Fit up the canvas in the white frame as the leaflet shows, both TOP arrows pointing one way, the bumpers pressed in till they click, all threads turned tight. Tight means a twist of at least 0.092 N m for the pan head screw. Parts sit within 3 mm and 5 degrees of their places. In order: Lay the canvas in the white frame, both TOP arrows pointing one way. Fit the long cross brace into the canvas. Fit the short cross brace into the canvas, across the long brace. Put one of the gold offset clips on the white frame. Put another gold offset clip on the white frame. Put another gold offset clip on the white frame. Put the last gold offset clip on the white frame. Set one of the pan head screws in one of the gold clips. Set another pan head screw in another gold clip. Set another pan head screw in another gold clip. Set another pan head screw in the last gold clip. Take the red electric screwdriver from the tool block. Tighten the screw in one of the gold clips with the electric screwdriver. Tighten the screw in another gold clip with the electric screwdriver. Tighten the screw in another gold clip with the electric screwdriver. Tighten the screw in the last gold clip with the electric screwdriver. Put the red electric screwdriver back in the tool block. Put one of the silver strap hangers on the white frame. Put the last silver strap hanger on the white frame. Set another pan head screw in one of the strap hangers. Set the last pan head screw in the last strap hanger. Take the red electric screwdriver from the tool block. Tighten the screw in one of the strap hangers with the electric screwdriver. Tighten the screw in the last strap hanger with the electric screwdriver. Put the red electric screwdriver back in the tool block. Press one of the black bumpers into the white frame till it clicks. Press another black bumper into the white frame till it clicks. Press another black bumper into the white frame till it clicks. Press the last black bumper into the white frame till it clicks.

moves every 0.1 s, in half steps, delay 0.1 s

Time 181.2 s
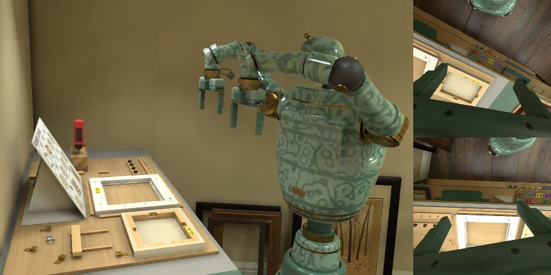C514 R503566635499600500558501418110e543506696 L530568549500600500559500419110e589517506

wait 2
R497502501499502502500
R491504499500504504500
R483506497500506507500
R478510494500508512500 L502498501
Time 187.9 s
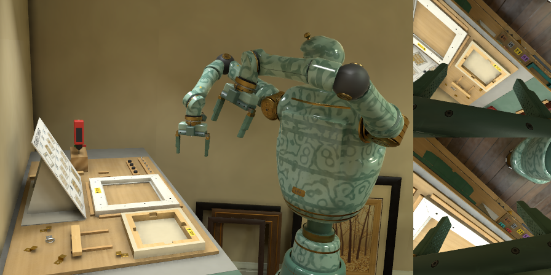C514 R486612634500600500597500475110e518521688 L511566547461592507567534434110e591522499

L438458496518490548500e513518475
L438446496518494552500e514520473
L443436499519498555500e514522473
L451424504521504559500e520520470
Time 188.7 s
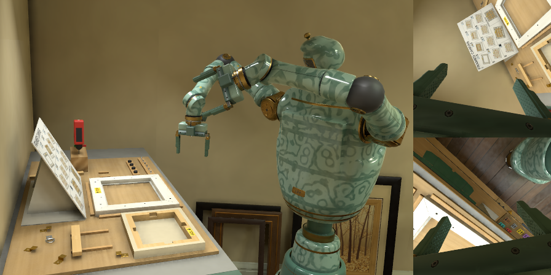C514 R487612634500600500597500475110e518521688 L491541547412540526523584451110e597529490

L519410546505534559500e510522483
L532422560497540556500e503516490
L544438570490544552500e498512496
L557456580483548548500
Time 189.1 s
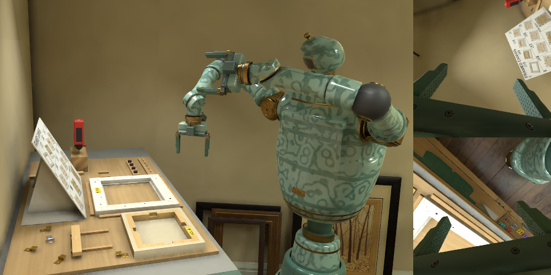C514 R487612634500600500597500475110e518521688 L494523557412501548476586455110e599533486

L569480583477552542500
L578502581470554538500e493512500
L585526573465554532500e492510502
L587552565460554525500e492510502
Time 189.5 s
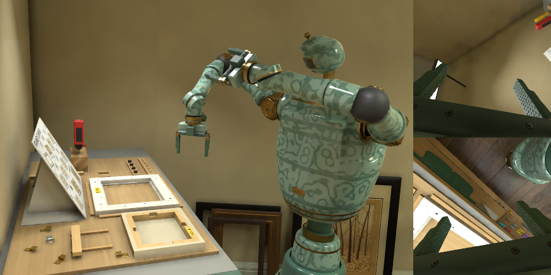C514 R487612634500600500597500475110e518521688 L510519575442488580433562460110e598536486

L586570551454552519500e495506501
L581588536450548514500e495506501
L573602518447542508500e495506501
L564610501444538504500e496510500
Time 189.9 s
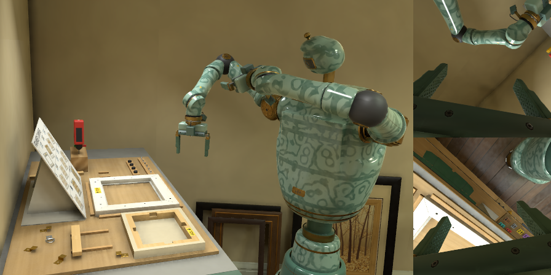C514 R487612634500600500597500475110e518520688 L528534584474512596413540471110e597538486

L554614483441532502500e494504503
L544612468438526498500e495506501
L536606454438520496500e494502503
L527602442439514494500e491506504
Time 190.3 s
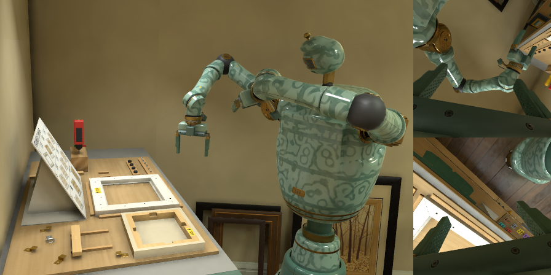C514 R487612634500600500597500475110e518521688 L538558580493551586407528476110e596540486

L519592432440508492500e494502503
L512582425442504491500e494502503
L505568424446498494500e494500503
Re499502502 L503556425449494493500e495502504
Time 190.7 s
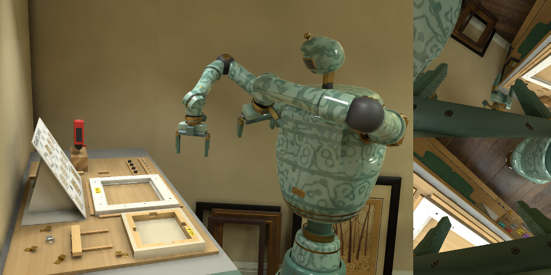C514 R486612634500600500597500475110e518521688 L541575567500578563407523471110e596541486

Re497500501 L503544428453492493500e495500504
L501536431456490495500e495502504
L499530434460488497500e495502504
L498522441464486497500e495500504
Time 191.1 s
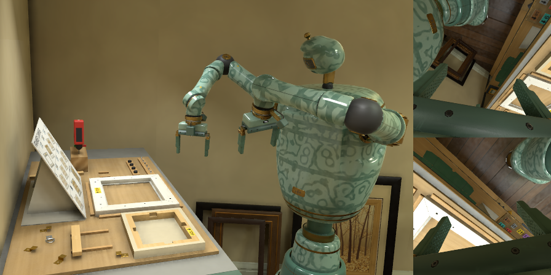C514 R487612634500600500597500475110e518521688 L542585552501594534410515460110e595542486

L498516448469486498500e495500504
L500512456473488498500e496502502
L499506462478488498500e496502502
L500504468482490499500e495500504
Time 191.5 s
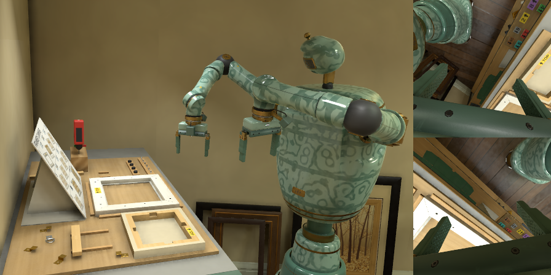C514 R487612634500600500597500475110e518521688 L541589541500599512414506449110e595543486

L500502477484492500500e499496502
L500502484488494500500e500500500
L501500491493496500500
L500500496
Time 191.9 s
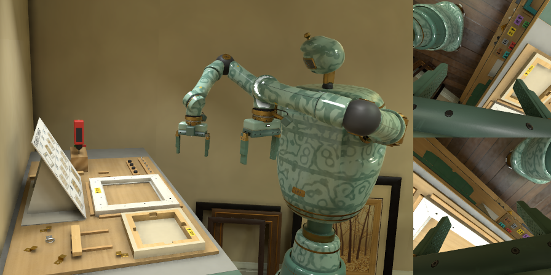C514 R487612634500600500597500475110e518521688 L541589535500600501418500443110e594543486

L501500498
hold
hold
hold
B501499499
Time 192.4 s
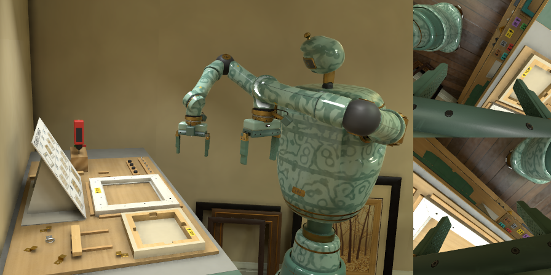C514 R487612634500600500597500475110e518521688 L541589535500600500418500442110e594543486

B503497498
R500500500 B506495496
B509493494
B512490492
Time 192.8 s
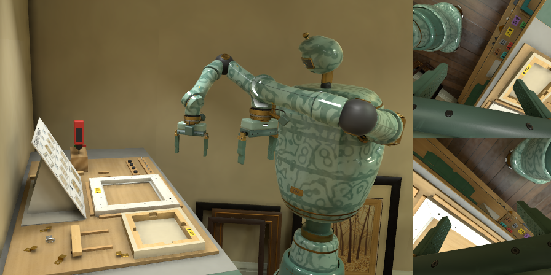C514 R484612636500600500597500474110e516521690 L537589536500600500418500443110e590543487

B515487490
B518485488
B521482486
L500500500 B523480484
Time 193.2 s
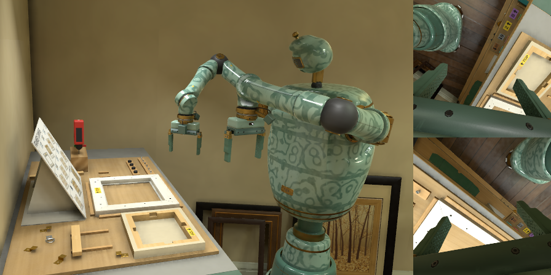C514 R477612640500600500596500471110e511521693 L528589539500600500416500446110e581543488

B524479483
B526478482
B528477481
B529476481
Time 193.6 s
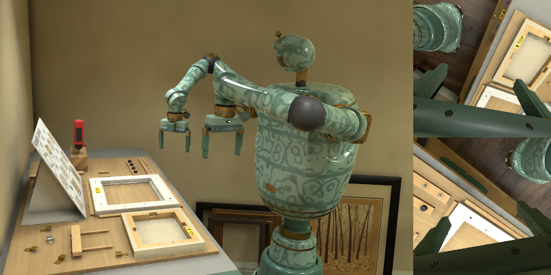C514 R465612649500600500594500466110e502521699 L511589545500600500413500450110e562543491

B529475480
B529475480
B529474480
B529475480
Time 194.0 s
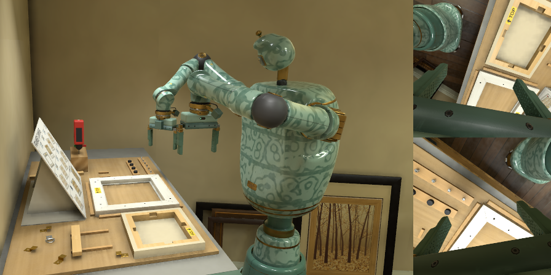C514 R450612660500600500592500460110e489521710 L489589554500600500410500456110e533543498

B528476481
B528477481
B526477482
B524479484
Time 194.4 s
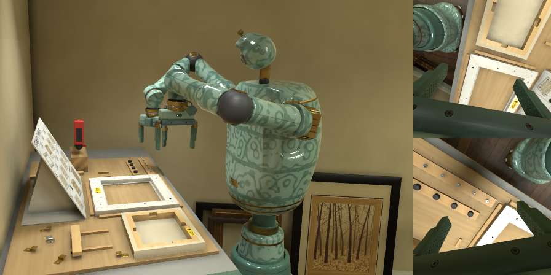C514 R440612670500600500590500456110e482521716 L473589561500600500408500460110e517543503

B522481485
B520483486
B518485488
B515488490
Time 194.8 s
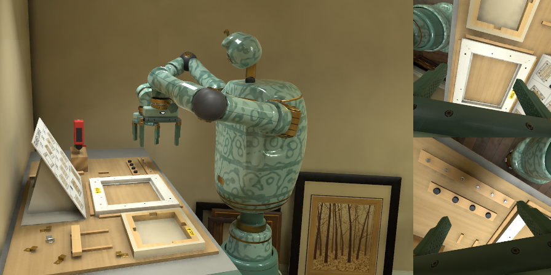C514 R430612680500600500588500452110e474521724 L458589570500600500407500464110e497543510

B512490492
B509492494
B506495496
hold
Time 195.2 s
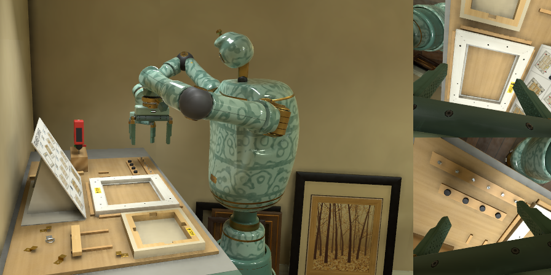C514 R426612683500600500587500450110e471521727 L452589573500600500406500466110e491543512

hold
hold
hold
hold
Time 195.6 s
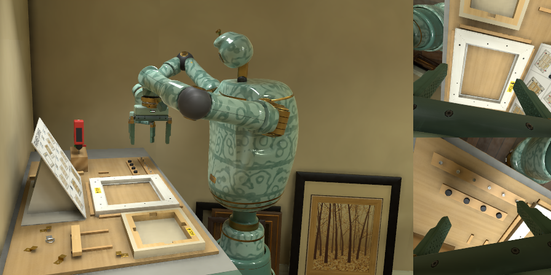C514 R426612684500600500587500450110e471521728 L452589573500600500406500466110e490543513

R492498482500466500500 L526532471500500500460
R483494462500434500500 L555564442500500500460
R478492450500420500500 L570580425500498500460
R478492450500418500500 L569578427501498498480
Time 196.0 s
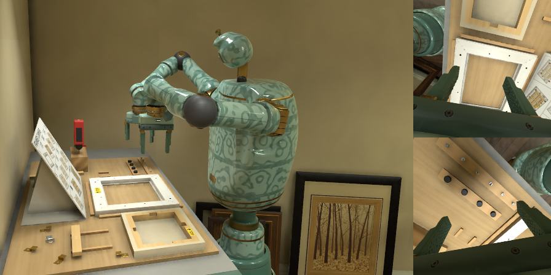C514 R423611677500600501599500485110e466520723 L461600564500600500406500466064e498550502

R480494456499418502500 L568578431
R480494456499420502500 L567576433498500499500
R479492453499418502500 L568578431
R479492453500418500500 L566576432
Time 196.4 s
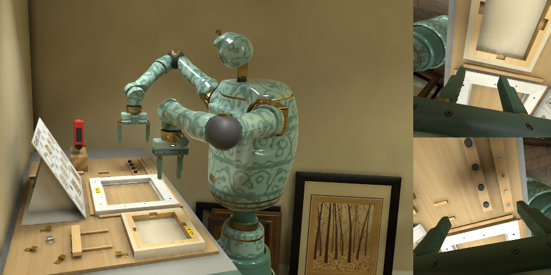C514 R419610668500600501593500537110e460519717 L473615551500600500406500466054e510557492

R478494455498418499500 L560572438499498497500
R478494459498420499500 L549562448
R476494462499420502500 L536550463
R474494466499420502500 L519534479
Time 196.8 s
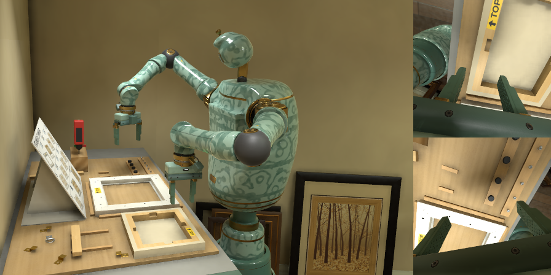C514 R414609659500600501555499583110e455518709 L485629539501600500406501465054e528565484

R472494469499418502500e480516483 L508518491
R470494473500418500500e479526492
R467494478498418499500e480524491
R467494481498420499500e482516483
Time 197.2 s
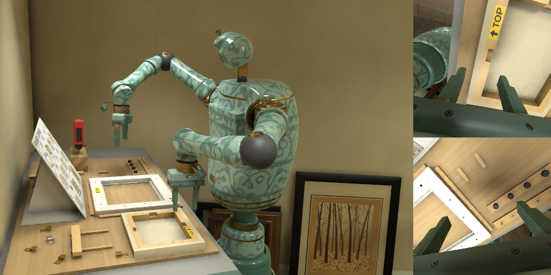C514 R408608652499600501499499600110e450521704 L487633537501600499406501465054e532566483

R465494484499420502500 L502500501
R460494488499418502500
R457492493500418500500
R456492500500418500500
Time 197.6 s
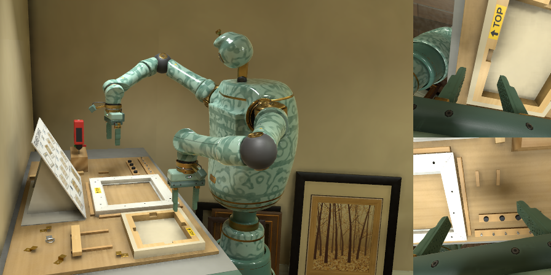C514 R400607649499600500443500582110e446524700 L487633537501600499406501465054e532566483

R453492505500418500500
R453494509500420500500
R452494511500420500500
R453494512500422500500e487522487
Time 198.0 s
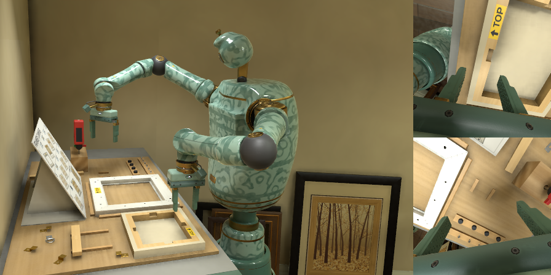C514 R390605650500600500407500536110e443526695 L487633537501600499406501465054e532566483

R453492512500422500500
R455494513500424500500
R458494512499430502500
R463496511499440502500
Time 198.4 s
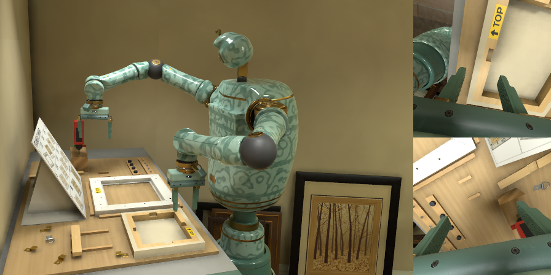C514 R381604652500600500402500481110e440531691 L487633537501600499406501465054e532566483

R472496509500452500500
R481496505502466501500
R489498503502482501500
hold
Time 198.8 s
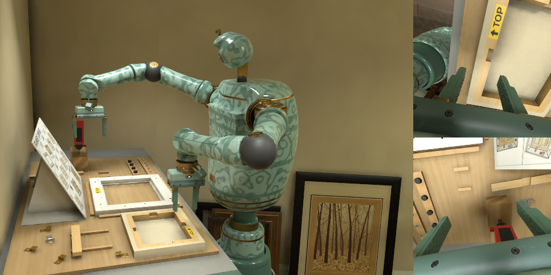C514 R375603654500600500413499451110e438534687 L487633537501600499406501465054e532566483

hold
R502498501
L500504500
L503528499
L504554498499500502500
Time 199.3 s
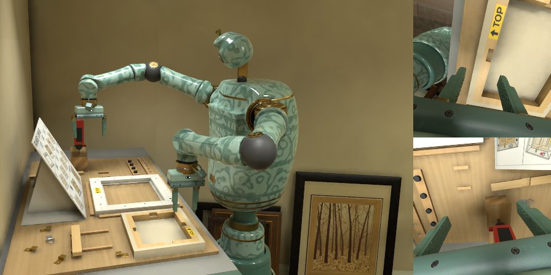C514 R375603654499600500413499451110e438534687 L487635537501600499406501465054e532568483

L504556498
L503540499
L502520501
L502506501500500500460
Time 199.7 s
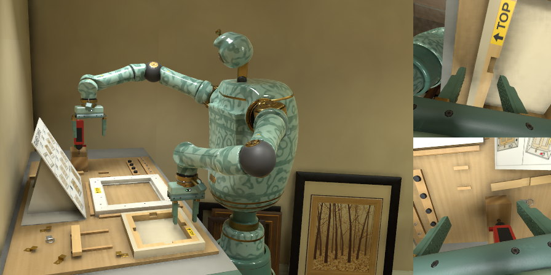C514 R375603654499600500413499451110e438534687 L487644536501600499406500465054e532572483

L502500501500500500460
L502498501500500500465
hold
R509500505 L499494502
R549504527e522484564 L497474505e495484497
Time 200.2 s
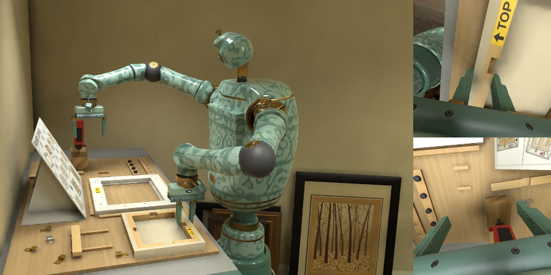C514 R375603654499600500413499451110e438534687 L487644536501600499406500465029e532572483

R596508550e546474611 L495452509500502500500e489472498
R622508561e561474624 L497452510499516502500
R627510561e570488621 L500468504499534502500
R625512560498498499500 L499480497499544502500
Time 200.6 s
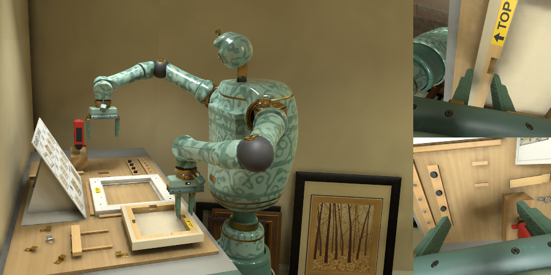C514 R391605663499600500413499451110e447529706 L486637538501600500405501469029e531568483

R620514560 L495484497499546502500
R611516563 L487486502498546503500
R595520563 L484486507496546502500
R570520551 L478488510496546502500
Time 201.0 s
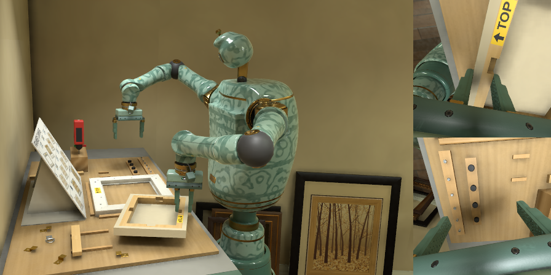C514 R418608678498600499413498450110e467536733 L485634538501600500400501508029e528564484

R545516534 L474488513499546502500
R522508518501500498500 L474490505501546503500
L477492500501548503500
R503500502 L477494496498546503500
